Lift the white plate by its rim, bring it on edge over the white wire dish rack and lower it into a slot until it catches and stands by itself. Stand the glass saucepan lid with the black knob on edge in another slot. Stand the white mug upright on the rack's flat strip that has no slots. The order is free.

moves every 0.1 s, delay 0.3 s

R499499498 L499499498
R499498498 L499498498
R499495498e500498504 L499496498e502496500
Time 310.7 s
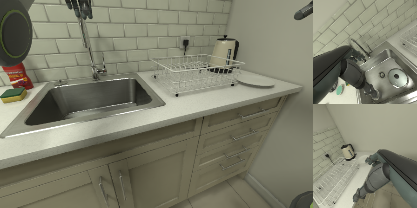C530 R588496341460565565584498554114t518487647i525624648m505625649r485625645l467623622e654511272 L445491383500600500538500408114t518513647i525376648m505376649r485375645l467377622e437501305

R499491498e500494504 L499492498e501493500
R499487498e500490506 L499488498e501489501
R499483499e500486506 L499484498e501485500
R499479499e500482506 L500480498e501480500
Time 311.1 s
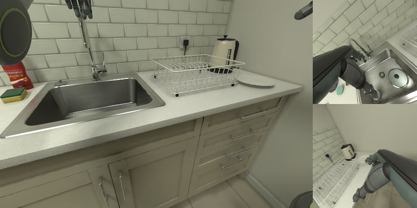C530 R589496341460565565584498554114t518487647i525624648m505625649r485625645l467623622e654510272 L445491383500600500538500407114t518513647i525376648m505376649r485375645l467377622e438500305

R499475499e500477505 L500476498e502476500
R498471498e500473500 L500471498e502471498
R498467498e499469495 L499468498e504466496
R498465498e498466491 L499466498e505463494
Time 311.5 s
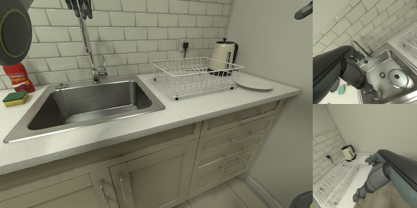C530 R589496341460565565584498554114t518487647i525624648m505625649r485625645l467623622e654510272 L445491383500600500538500407114t518513647i525376648m505376649r485375645l467377622e438500305

R499466498e498468495 L499467497e504465496
R499467498e499470498 L499468497e503467497
R499470498e500473504 L499471498e502471499
R499471499e501474506 L499472499e502472500
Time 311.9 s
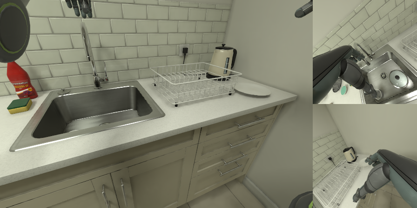C530 R588494341460565565584498554114t518487647i525624648m505625649r485625645l467623622e653509268 L445489383500600500538500407114t518513647i525376648m505376649r485375645l467377622e438498304

R499471498e501475506 L499472498e501472500
R499471498e500474505 L500471498e502471499
R499470498e500473503 L500470497e502470498
R499471498e500474505 L499471498e502472499
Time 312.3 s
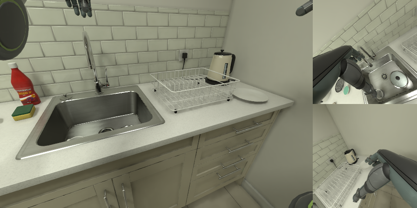C530 R589494341460565565584498554114t518487647i525624648m505625649r485625645l467623622e653508268 L445489383500600500538500408114t518513647i525376648m505376649r485375645l467377622e439498303

R499470498e500473503 L499471498e502471499
R499471499e501474506 L499472498e501473500
R498472499e501475507 L499473498e501474501
R499471498e501474505 L499472497e502472500
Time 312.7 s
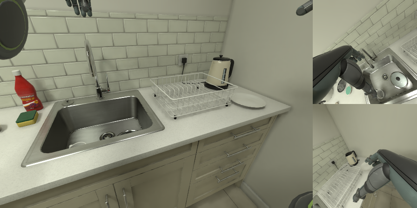C530 R589494341460565565584498554114t518487647i525624648m505625649r485625645l467623622e653508268 L445489383500600500538500407114t518513647i525376648m505376649r485375645l467377622e439498303

R499471498e500474504 L499472498e502472499
R499471498e500474504 L499472498e502471499
R499472498e501475507 L499472497e501473500
R499471498e500473504 L500471497e502471499
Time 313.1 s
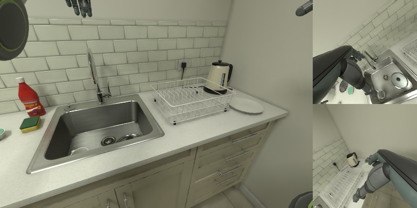C530 R589494341460565565584498554114t518487647i525624648m505625649r485625645l467623622e653508267 L445489383500600500538500408114t518513647i525376648m505376649r485375645l467377622e439498303

R499471498e500474504 L500472498e502471499
R498471498e500474504 L499472498e502472499
R499471498e500473504 L499471497e502471499
R499471498e501474505 L499472497e502472500
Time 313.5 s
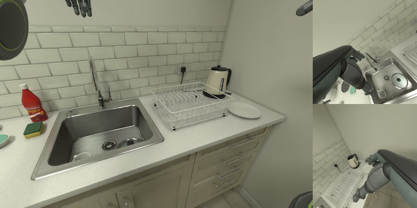C530 R589494341460565565584498554114t518487647i525624648m505625649r485625645l467623622e653508267 L445489383500600500538500408114t518513647i525376648m505376649r485375645l467377622e439498303

R499472498e501475507 L499473498e501473500
R499471498e501474506 L499473498e502472500
R498471498e500473505 L499472498e502471499
R499470498e500473504 L499471497e502470499
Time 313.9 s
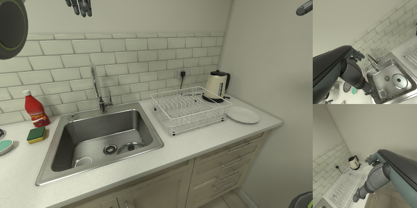C530 R589494341460565565584498554114t518487647i525624648m505625649r485625645l467623622e653508267 L445489383500600500538500408114t518513647i525376648m505376649r485375645l467377622e439498303

R499472498e501475507 L499472497e501473500
R499472498e501476508 L499473497e501473500
R498471498e500474505 L499472498e502471499
R498470499e500472504 L500471498e503470499
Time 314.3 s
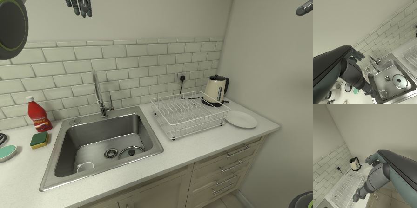C530 R589494341460565565584498554114t518487647i525624648m505625649r485625645l467623622e653508267 L445489383500600500538500407114t518513647i525376648m505376649r485375645l467377622e438498303

R499470498e500473505 L499471497e502470499
R499471497e501474506 L499471496e502472500
R499471497e501475506 L499472497e502472500
R499471498e500474505 L499472498e502471499
